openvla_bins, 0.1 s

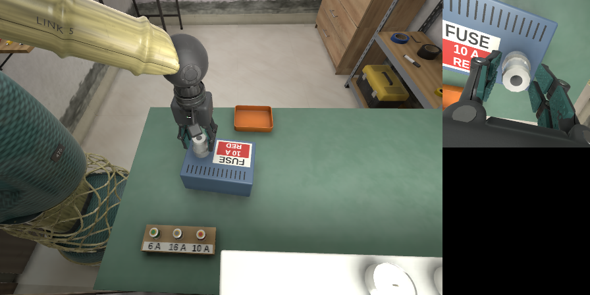R -59 -22 552, 3 56 83, -99 -10 11, 54. Camera 599, -3 -56 -83

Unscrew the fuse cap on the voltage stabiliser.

128 128 128 129 150 161 123
